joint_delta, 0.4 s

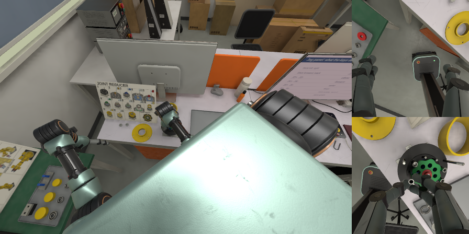R joints -3 -8 98 -12 -91 67, 420 -213 138, 8 -8 -99, 37 -92 10, 0, tips 0 -9 146, 12 11 147, -12 5 144. L joints 17 -6 93 -6 -110 81, 501 200 243, 0 0 -100, -16 -99 0, 126, tips 0 75 145, 12 -74 147, -12 -74 147. Torso joints 892. Base. Camera 106 -40 886, 39 -30 -87, -60 -80 0

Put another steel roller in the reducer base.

R502503492503506502499t500505498i500492497m500501501 B500500500
